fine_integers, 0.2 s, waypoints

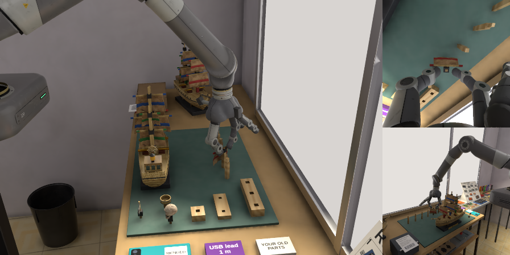R 657 229 92, 5 5 -100, 69 72 7, 26, tips 0 -26 176, 30 125 157, 0 24 178, -30 124 157. Base. Camera 598 -830 668, -4 90 -43, 100 3 -3
65716,22944,9152,11572,28947,1019,2605,0,-2558,17562,3034,12461,15678,0,2376,17838,-3034,12449,15715,0,0,0

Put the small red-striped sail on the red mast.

65719,22982,8416,11547,28902,1034,2651,0,-2520,17557,3034,12414,15727,0,2385,17833,-3034,12370,15786,3,2,0
